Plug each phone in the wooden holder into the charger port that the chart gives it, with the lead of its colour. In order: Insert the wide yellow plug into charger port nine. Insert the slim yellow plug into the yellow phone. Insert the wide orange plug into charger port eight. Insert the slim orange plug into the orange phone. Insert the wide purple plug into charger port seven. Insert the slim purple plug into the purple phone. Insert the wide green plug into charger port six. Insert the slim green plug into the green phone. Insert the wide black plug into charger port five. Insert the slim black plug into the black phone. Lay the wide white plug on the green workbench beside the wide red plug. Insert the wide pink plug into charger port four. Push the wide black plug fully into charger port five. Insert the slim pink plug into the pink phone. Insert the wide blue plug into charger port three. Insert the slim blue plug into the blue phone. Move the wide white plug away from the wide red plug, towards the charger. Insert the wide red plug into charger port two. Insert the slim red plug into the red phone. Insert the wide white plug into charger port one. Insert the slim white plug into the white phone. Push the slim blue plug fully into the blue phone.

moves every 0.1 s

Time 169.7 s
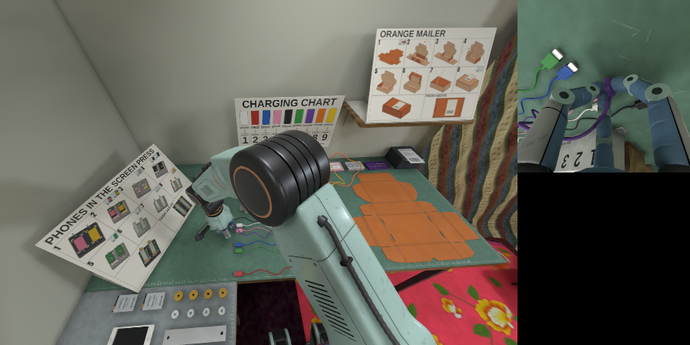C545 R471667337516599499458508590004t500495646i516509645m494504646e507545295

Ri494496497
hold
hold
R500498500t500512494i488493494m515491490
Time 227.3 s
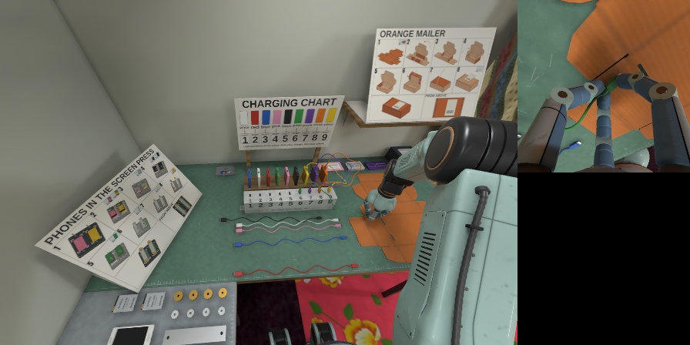C545 R618667356505600500542498409011t500493647i522513647m493504647e582544304

R500486499t500509496i491495496m510494494
R500486499t500508496i490494496m510494494
R500491500t500507496i491494496
Rt500508496i494496497m510493494
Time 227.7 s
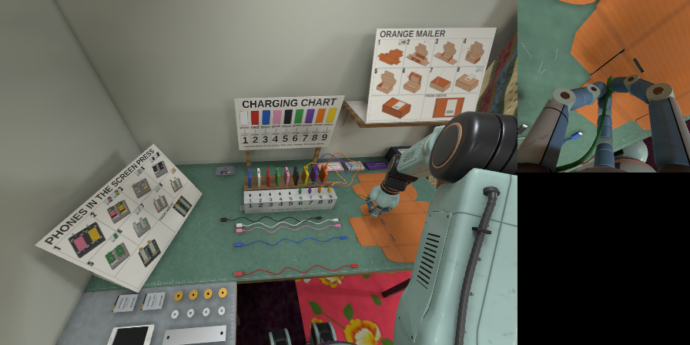C545 R618662356505600500542498409003t500496646i516509644m496504646e580541302

Rt500507497i496497498m508494495
hold
hold
R500498500t500512493i490494495m515489490
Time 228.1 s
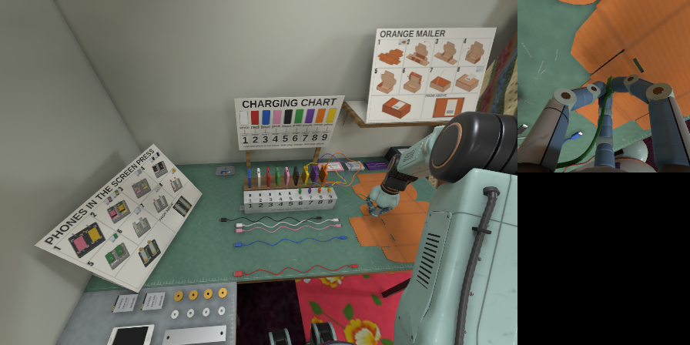C545 R618662356505600500542498409004t500495646i516509644m495505646e580541302

R499494500499499500500t500513492i489493494m516488488
R495486500499493500500t500514492i488493494m517488488
R490478500499484499500t500515491i487493493m518487487
R480469499499470499500i487492493m519486486
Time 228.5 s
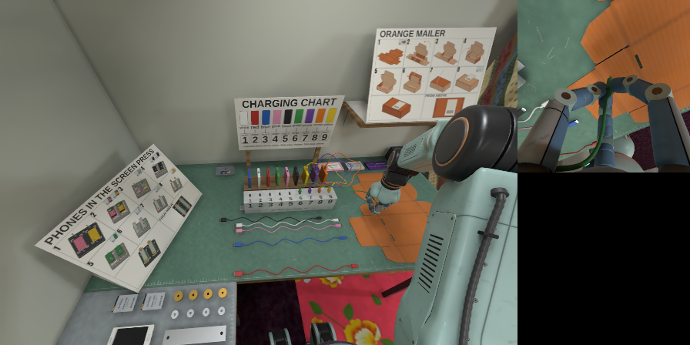C545 R615657356505600499553497415002t500496646i515509644m496506646e578537300

R471465498498458499500t500516491i486492492m520486485
R466464498496453498500t500517490i485491491m520485484
R465463498496450498500t500517489i484491490m521485483
R466463499496450498500t500518488i483490489m522484481
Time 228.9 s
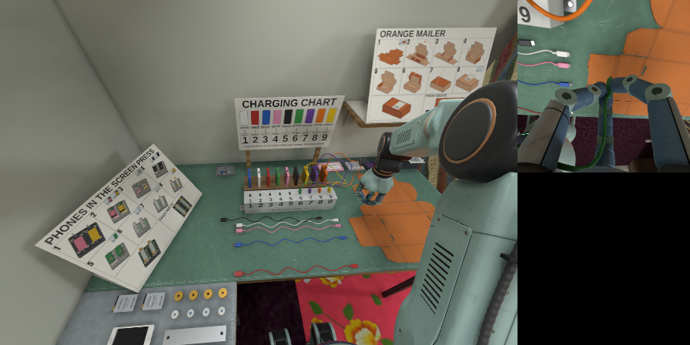C545 R600639355509600500597492477002t500497646i514508644m496506646e568527291

R466465501495452499500t500519488i482490489m523483481
R464469508494452499500t500519487i481489488m524483480
R462475516494451498500t500520486i480489487m524482478
R463484524495451498500t500521486i480488487m525482478
